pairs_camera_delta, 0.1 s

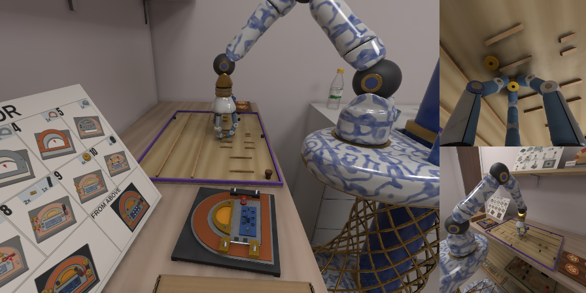R 12 -46 872, -1 91 42, 57 35 -74, 17, tips 0 -16 146, 15 8 146, -14 8 147. Base. Camera 348, 1 -91 -42

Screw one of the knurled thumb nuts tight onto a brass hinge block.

position x=+0 y=-1 z=+0 grip=-15 thumb thumb_x=+0 thumb_y=+6 thumb_z=-3 index index_x=-7 index_y=-3 index_z=-3 middle middle_x=+8 middle_y=-4 middle_z=-4 | base forward=+0 left=+0 turn_left=+0.0
